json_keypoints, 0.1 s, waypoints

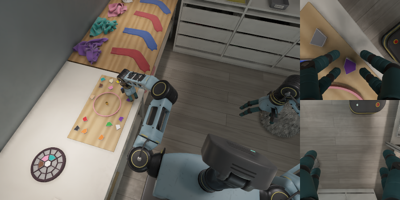R 412 -213 1091, 0 0 -100, 0 100 0, 112, tips 19 -66 131, 19 66 131, -19 66 131, -19 -66 131. L 486 443 826, 8 -7 -99, -67 -74 0, 34, tips 19 25 131, 19 -25 131, -19 -26 131, -19 26 131. Base. Camera -54 178 1791, 49 12 -86, 28 -96 2
{"right": {"points": [412.2, -212.8, 1210.5, 412.0, -278.6, 1090.5, 411.9, -146.9, 1090.6], "thumb": [18.6, -65.8, 131.2], "index": [18.6, 65.7, 131.2], "middle": [-18.6, 65.7, 131.2], "ring": [-18.6, -65.7, 131.2]}, "left": {"points": [477.0, 450.9, 944.9, 468.0, 422.5, 825.5, 504.3, 462.6, 825.5], "thumb": [18.6, 25.1, 130.9], "index": [18.6, -25.2, 130.8], "middle": [-18.6, -25.6, 130.9], "ring": [-18.6, 25.9, 130.7]}, "base": [0.0, 0.0, 0.000]}

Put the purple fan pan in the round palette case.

{"right": {"points": [411.9, -212.0, 1210.7, 411.8, -277.8, 1090.7, 411.8, -146.1, 1090.7]}, "left": {"points": [476.4, 451.4, 942.1, 468.0, 423.5, 822.7, 503.3, 462.5, 822.7], "thumb": [18.6, 22.7, 130.9], "index": [18.6, -23.3, 130.9], "middle": [-18.6, -23.5, 130.9], "ring": [-18.6, 23.7, 130.7]}, "base": [-0.1, -0.2, 0.000]}
